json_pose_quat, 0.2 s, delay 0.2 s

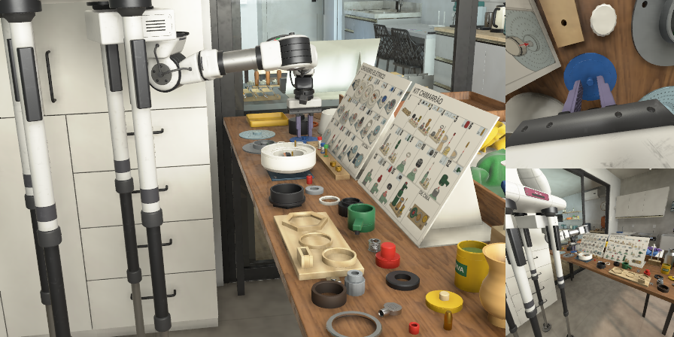R 739 94 26, 0 -1 -100, -95 31 0, 28. Base. Camera -273 -1662 527, 40 87 -29, 90 -43 -3
{"arm": {"position": [0.739, 0.094, 0.026], "rotation": [0.001, 0.587, -0.809, 0.003], "gripper": 0.028}, "base": [0.000, 0.000, 0.000]}

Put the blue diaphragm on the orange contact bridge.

{"arm": {"position": [0.739, 0.094, 0.015], "rotation": [0.002, 0.587, -0.809, 0.004]}}
